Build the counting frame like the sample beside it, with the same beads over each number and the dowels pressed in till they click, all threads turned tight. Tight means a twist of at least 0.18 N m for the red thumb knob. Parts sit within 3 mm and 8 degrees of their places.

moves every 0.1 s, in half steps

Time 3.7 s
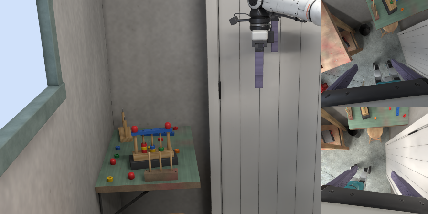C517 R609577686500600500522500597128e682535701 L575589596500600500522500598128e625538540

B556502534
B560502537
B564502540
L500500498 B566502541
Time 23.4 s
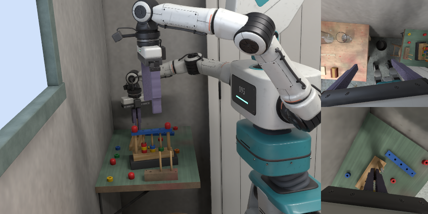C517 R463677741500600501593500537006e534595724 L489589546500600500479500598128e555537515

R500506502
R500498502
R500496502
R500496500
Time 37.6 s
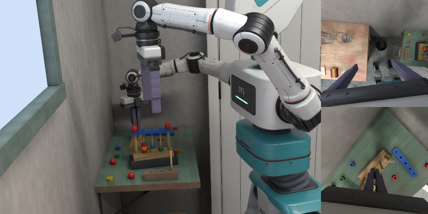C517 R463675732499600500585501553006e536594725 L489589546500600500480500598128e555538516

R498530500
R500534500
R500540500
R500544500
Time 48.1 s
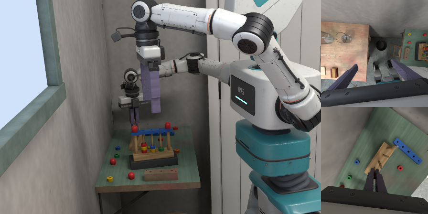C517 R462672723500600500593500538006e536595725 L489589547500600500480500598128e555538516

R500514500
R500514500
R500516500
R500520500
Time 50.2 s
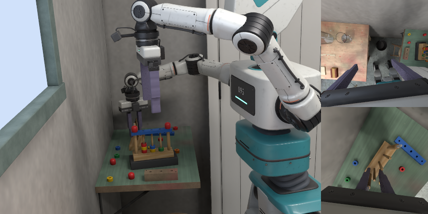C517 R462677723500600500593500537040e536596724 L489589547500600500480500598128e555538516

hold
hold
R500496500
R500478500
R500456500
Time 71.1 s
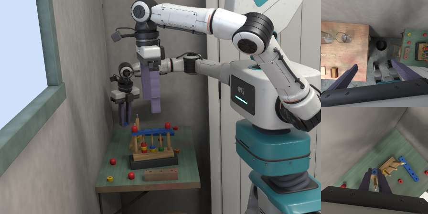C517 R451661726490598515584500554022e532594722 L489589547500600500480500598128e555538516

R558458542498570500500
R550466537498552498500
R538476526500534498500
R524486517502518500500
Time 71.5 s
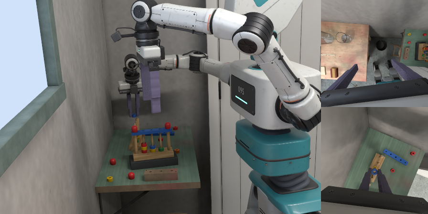C517 R461654733496598517598500522022e538594726 L489589547500600500480500598128e555538516

R509496507500506500500
hold
hold
R500500500
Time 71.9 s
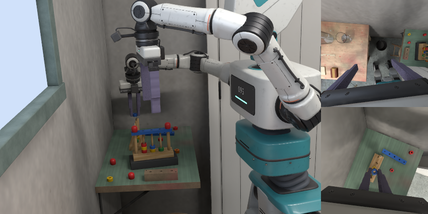C517 R462654733496599517598500521022e539594726 L489589547500600500480500598128e555538516

R500506498
R503518494
R503526492
R500526496
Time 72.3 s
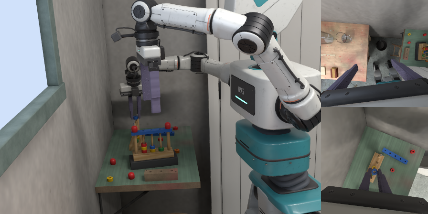C517 R462658732496599517598500521022e540595727 L489589547500600500480500598128e555538516

R500526498
R500530498
R500538500
R500548500e498502498
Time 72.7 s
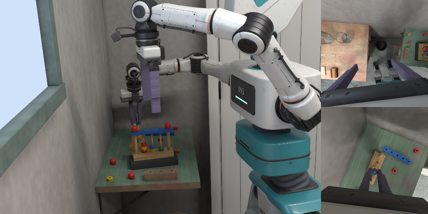C517 R463666732497599517598500521022e540596727 L489589547500600500480500598128e555538516

R500556500e496502498
R500558500
R500550500
R500538500
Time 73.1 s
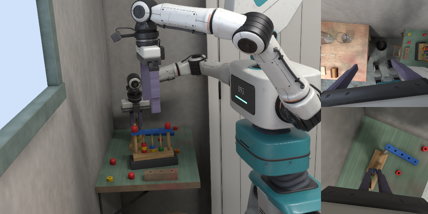C517 R463678732496599517598500521022e539597726 L489589547500600500480500598128e555537515

R500522500
R500508500
R500502500
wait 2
R500500500500500500518
hold
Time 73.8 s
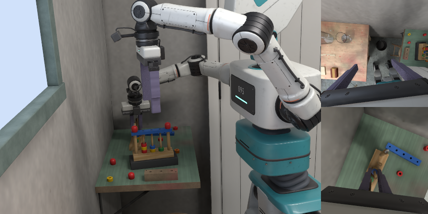C517 R462680732496599517598500521022e538598726 L489589547500600500480500598128e555537515

hold
hold
hold
hold
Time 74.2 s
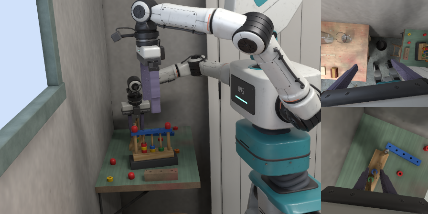C517 R462680732496599517598500521040e538598726 L489589547500600500480500598128e555537515

R500486500
R500464500
R500438500
R500416500
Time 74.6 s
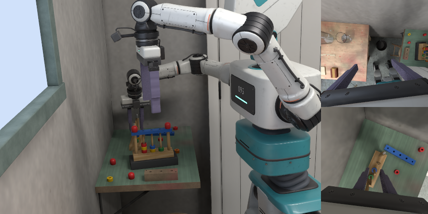C517 R463670732496599517598500521040e540596726 L489589547500600500480500598128e555537515

R508408501
R524410504498496498500
R549448511494492497500
R573512518488490497500
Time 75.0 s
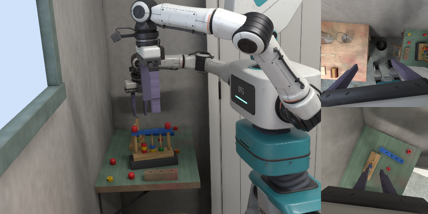C517 R470655733496599513597501525040e545595729 L489589546500600500480500598128e555537515

R585560519486488495500
R583580517486486495500
R567580513488486495500e561518510
R551578509490490495500e540516504
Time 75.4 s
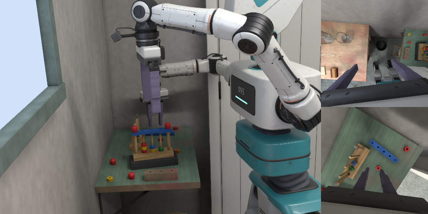C517 R487672737499600504594500534040e562599734 L489589547500600500479500598128e555538516

R534568506492492497500e522508502
R518552504e506502501
R508534503498498498500e502502498
R502514500
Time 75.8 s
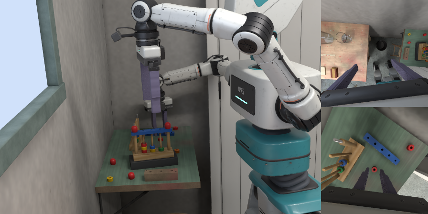C517 R491682738500600501593499538040e564601734 L489589547500600500480500598128e555538516

hold
hold
hold
hold
R500516500
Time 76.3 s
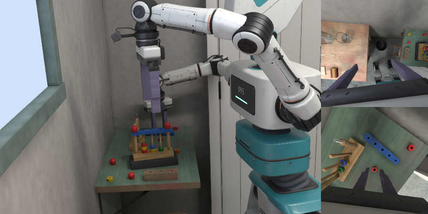C517 R490682738500600501593499537040e564601734 L489589547500600500480500598128e555538515

R500532500498500502500
R502532500
R500524500500500500500
R500514500
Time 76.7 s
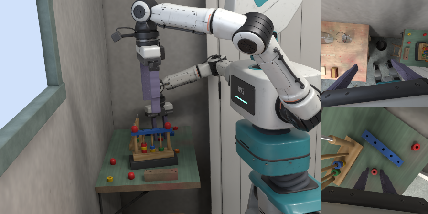C517 R491689738500600500593500537040e563601734 L489589547500600500480500598128e555538515

hold
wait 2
R500500500500500500460
hold
hold
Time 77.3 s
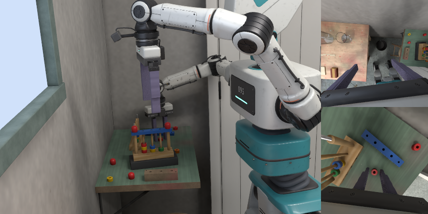C517 R491689738500600500593500537040e563600734 L489589547500600500480500598128e555538515

hold
hold
hold
R500490500
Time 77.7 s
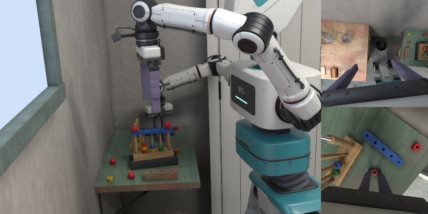C517 R491689738500600500593500537022e562600734 L489589547500600500480500598128e555538515

R500472500
R498452500
R496434502
R481420504
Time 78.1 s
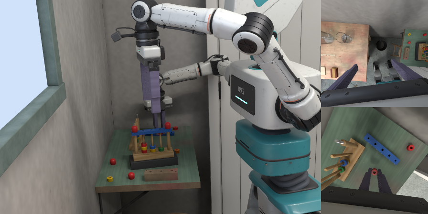C517 R490679738500600500593500537022e564600734 L489589547500600500480500598128e555538516

R459412506
R439418510
R420430514
R416442513
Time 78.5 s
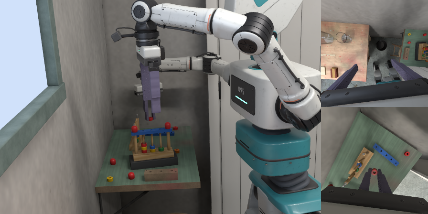C517 R477661740500600499593500537022e552597731 L489589547500600500480500598128e555538516

R422454512
R436470511
R455490509
R473502505
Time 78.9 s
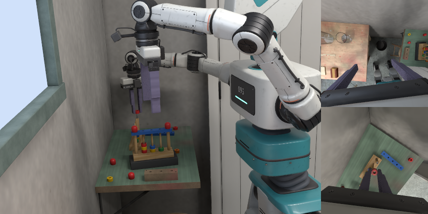C517 R463654742501600499593500537022e536593724 L489589547500600500480500598128e555538516

R490502503
R498500502
hold
hold
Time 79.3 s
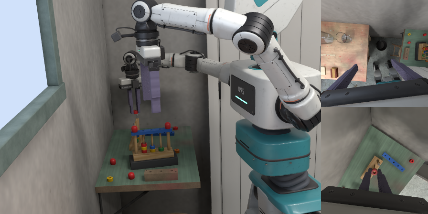C517 R462654743500600500593500537022e534593723 L489589547500600500480500598128e555538515

R503512494e508494503
R505522488e509502507
R505524488e507508507
R505524494e504506504
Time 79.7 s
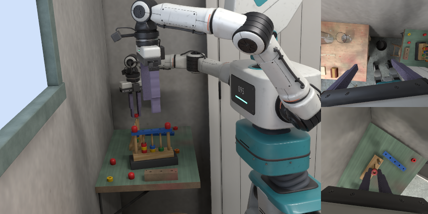C517 R463659741500600500593500537022e536593724 L489589547500600500480500598128e555537515

R502524498
R502526500
R500532502
R500542502
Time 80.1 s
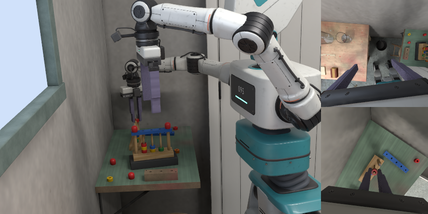C517 R463666741500600500593500537022e536595725 L489589547500600500480500598128e555537515

R500556500
R500562500
R500560500
R500552500
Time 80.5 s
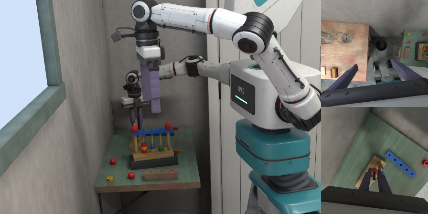C517 R463679741500600500593500537022e535598724 L489589547500600500480500598128e555537515

R500540500
R500526500
R500514500
R500504500
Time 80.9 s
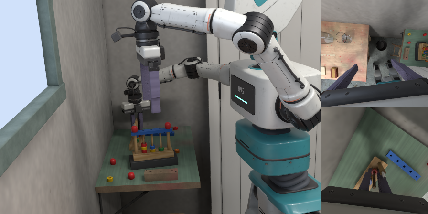C517 R463684741500600500593500537022e534600724 L489589547500600500480500598128e555537515

hold
hold
R500500500500500500510
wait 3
R500486500
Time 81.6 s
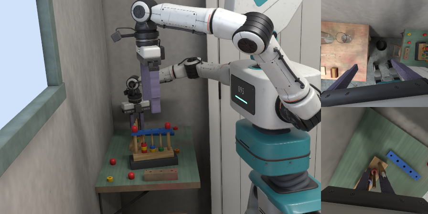C517 R463684741500600500593500537032e534600724 L489589547500600500480500598128e555537515

R500464500
R500440500
R500418500
R500402498
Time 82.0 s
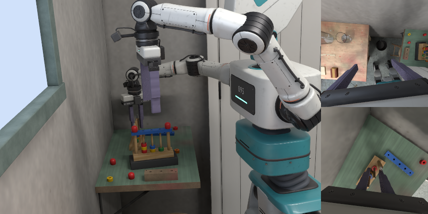C517 R463671741500600500593500537032e536597725 L489589547500600500480500598128e555537515

R498392496500496500500
R495406473502492500500e496474498
R487438434502488500500e492480495
R480474405504482500500e491490493
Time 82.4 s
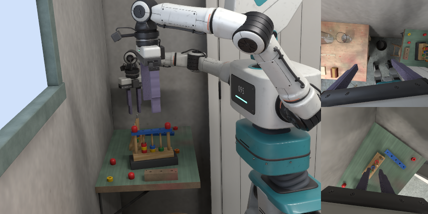C517 R461651734499600501591501543032e536592725 L489589547500600500480500598128e555537515

R477506393504478500500e485496490
R475524391504476502500e481500488
R477532393504474502500e474498483
R477532393504474502500
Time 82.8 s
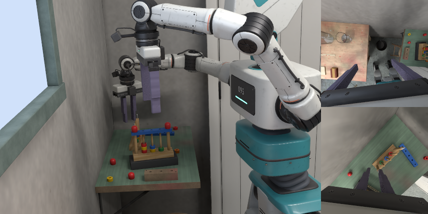C517 R456655710497600505581500558032e532591722 L489589547500600500479500598128e555538516

R477530393502472502500
R477530393502470504500
R475530393504470504500
R477530391504472504500
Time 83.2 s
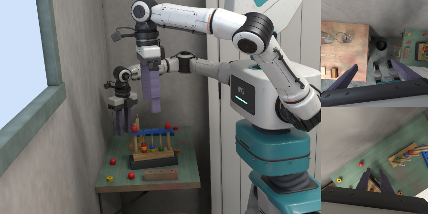C517 R451662686493600507566499575032e523592715 L489589547500600500480500598128e555538516

R477530391502472504500
R475530393501472506500
R475530393501472506500e455498445
R477530393502474504500e456502439
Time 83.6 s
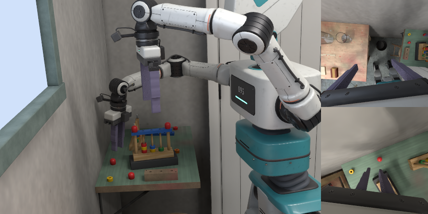C517 R446669662488599507548500588032e512592703 L489589547500600500480500598128e555538516

R475528393502478504500e457510433
R478532399500480504500e461516434
R481534414500484504500e468516438
R486536438500490504500
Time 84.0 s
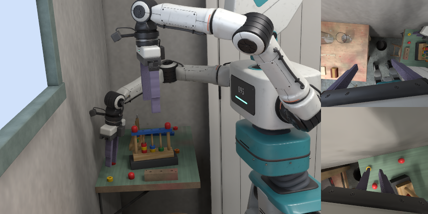C517 R441676640485599506535499594032e503595688 L489589547500600500480500598128e555538516

R492538465500492502500
R495528485
R498512496
hold
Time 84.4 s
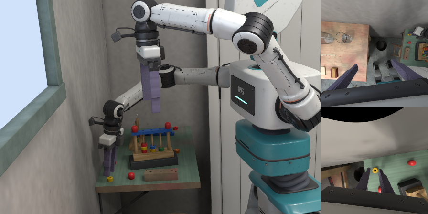C517 R439682635484599506531500595032e501598684 L489589547500600500480500598128e555538516

R502500500
hold
R500508502500500502508
R499524506
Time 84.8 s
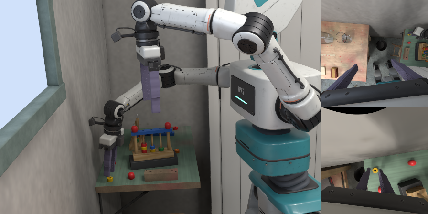C517 R440682635483598506531500595032e501598684 L489589547500600500480500598128e555538516

R501532506
R500530504
R500520500
hold
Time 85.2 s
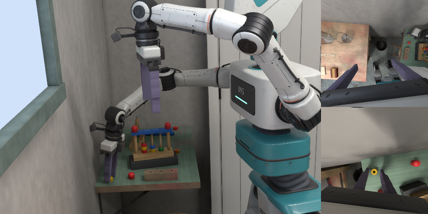C517 R440689636483598506531500595040e501601684 L489589547500600500480500598128e555538516

hold
R500500500
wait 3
R500500500500500500460
hold
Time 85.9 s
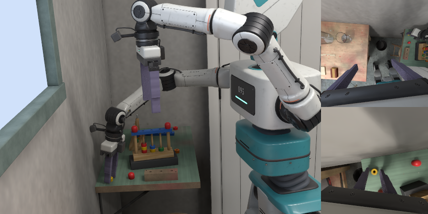C517 R440689636483598505531500595040e501602684 L489589547500600500480500598128e555538516

hold
hold
hold
hold
R500490502
